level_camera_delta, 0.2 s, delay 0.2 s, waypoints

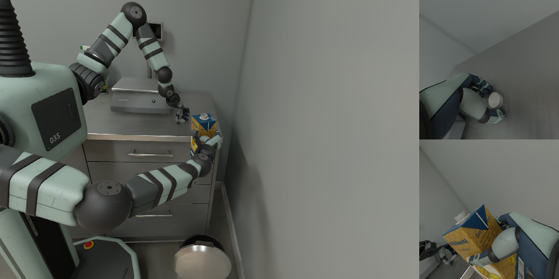R 18 387 706, -43 8 90, 90 -1 43, 66, tips 12 -2 105, 17 77 106, 3 77 105, -11 77 102. L -94 473 977, 0 100 0, -57 1 -82, 47, tips 13 -9 104, 18 -68 105, 4 -69 105, -11 -69 102. Camera 1395, 5 50 86, 100 -9 0

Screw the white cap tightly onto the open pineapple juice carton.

R500499500500500500486t503536497i500478499m501488499r501494500 L501496499498501500471t500484500i500516500m499516500r500516500
